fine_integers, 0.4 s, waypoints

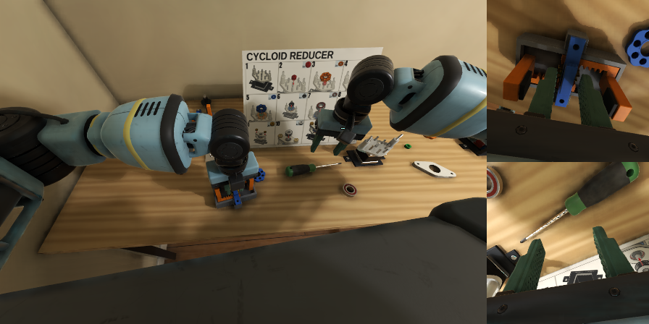R 460 -302 90, 0 0 -100, 35 94 0, 56. L 396 -18 51, -1 1 -100, 13 -99 -1, 26. Base. Camera 196 -11 467, 56 -9 -82, -16 -99 0
46003,-30170,9041,-5503,-30903,-18,5616,39620,-1824,5073,-31276,-2055,114,2586,0,0,0

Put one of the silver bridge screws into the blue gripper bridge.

45994,-30166,9011,-5503,-30904,-19,5616,39943,-1677,7265,-31271,-2192,138,2586,4,-13,0
